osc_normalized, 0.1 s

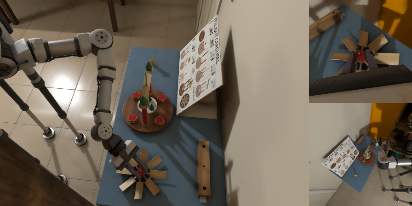R 785 -147 36, 72 -27 -64, -35 -94 0, 30. Base. Camera 909 -384 940, -15 52 -84, 96 27 0

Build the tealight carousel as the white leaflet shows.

[-0.002, 0.005, 0.098, 0.000, 0.000, 0.014, 0.63, 0.000, 0.000, 0.000]
